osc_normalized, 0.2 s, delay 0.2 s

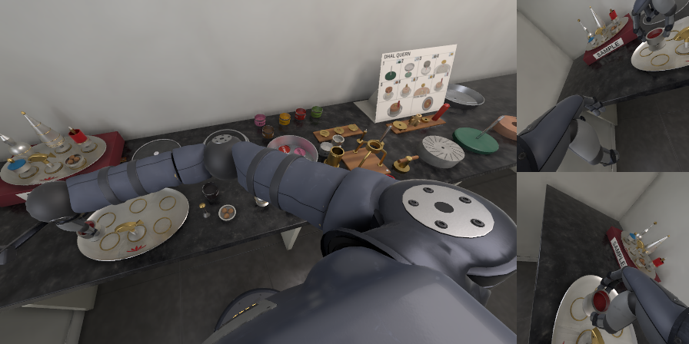R 535 231 108, 0 0 -100, 84 54 0, 40, tips 15 18 124, 24 73 125, 6 72 125, -10 43 56, -22 42 51. L 361 457 114, 0 0 -100, -100 -9 0, 75, tips 15 -2 124, 24 -91 125, 7 -91 125, -10 -40 66, -21 -39 59. Base. Head -34 52. Camera 113 -41 605, 51 -35 -79, -56 -83 0

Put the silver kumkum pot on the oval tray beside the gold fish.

[-0.003, 0.002, -0.057, -0.004, 0.003, 0.012, 0.49, 0.000, 0.000, 0.000, 0.000, 0.000, 0.000, 0.000, 0.000, 0.000, 0.000, 0.000, 0.000, 0.000, 0.000, 0.000, 0.000, 0.000, 0.000, 0.000, 0.000, 0.000, -0.55, 0.000, 0.000, 0.000, 0.000, 0.000, 0.000, 0.000, 0.000, 0.000, 0.000, 0.000, 0.000, 0.000, 0.000, 0.000, 0.000, 0.000, 0.000, 0.000, 0.000]
